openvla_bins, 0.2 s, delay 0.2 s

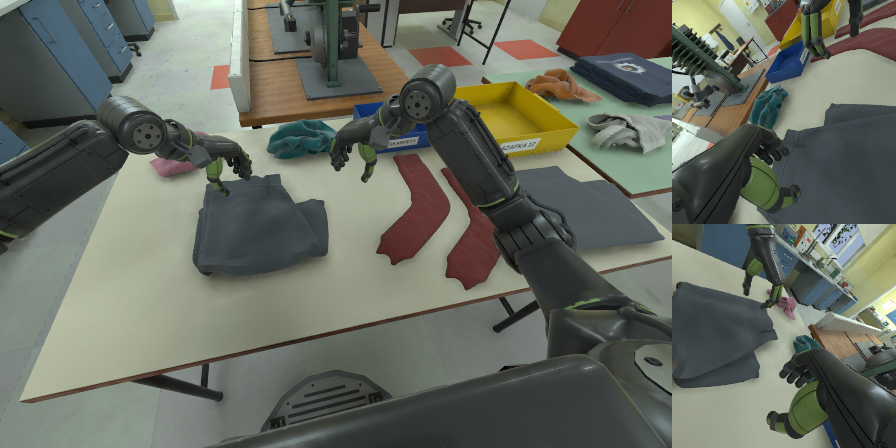R 34 -116 568, -3 59 81, -82 -48 32, 50, tips 14 15 124, 21 79 125, 4 79 125, -13 79 122, -28 82 109. L -225 -93 585, 0 59 81, -53 69 -50, 44, tips 15 -18 124, 21 -76 125, 4 -76 125, -13 -77 122, -27 -79 110. Base. Head -12 52. Camera 517, 0 -61 -79

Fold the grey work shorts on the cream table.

130 126 129 128 127 128 132 128 128 128 128 128 128 128 128 128 128 128 128 128 128 128 130 125 130 126 129 130 117 128 128 128 128 128 128 128 128 128 128 128 128 128 128 128 128 128 128 128 128
